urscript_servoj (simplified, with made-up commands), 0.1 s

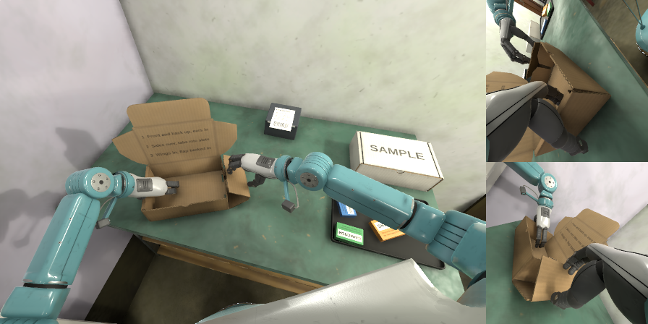R joints 19 40 -42 105 49 -27 -11, 461 -109 83, 31 31 -90, 61 66 44, 51, tips 15 14 124, 22 82 126, 4 79 125. L joints 24 15 -21 84 45 -68 -84, 511 145 24, 44 10 -89, 0 99 11, 80, tips 15 1 124, 20 -93 125, 4 -94 126. Torso joints 405. Base. Head -15 52. Camera 110 -19 615, 60 -16 -79, -26 -97 0
right: servoj([0.3334, 0.6940, -0.7261, 1.8405, 0.8591, -0.4787, -0.1999])
right: rq_move(119)
right: set_thumb([0.015, 0.014, 0.124])
right: set_index([0.022, 0.082, 0.126])
right: set_middle([0.004, 0.079, 0.125])
left: servoj([0.4226, 0.2623, -0.3646, 1.4711, 0.7845, -1.1851, -1.4718])
left: rq_move(43)
left: set_thumb([0.015, 0.001, 0.124])
left: set_index([0.020, -0.093, 0.125])
left: set_middle([0.004, -0.094, 0.126])
set_torso([0.405])
set_base([0.000, 0.000, 0.0000])
set_head([-0.2603, 0.9067])

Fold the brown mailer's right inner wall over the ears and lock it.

right: servoj([0.4256, 0.7443, -0.8470, 1.8082, 0.9807, -0.3871, -0.3851])
right: set_middle([0.004, 0.080, 0.125])
left: servoj([0.4193, 0.2576, -0.3718, 1.4572, 0.7674, -1.1711, -1.4733])
left: rq_move(44)
left: set_thumb([0.015, 0.000, 0.125])
left: set_index([0.021, -0.094, 0.125])
set_base([0.000, 0.000, 0.0002])
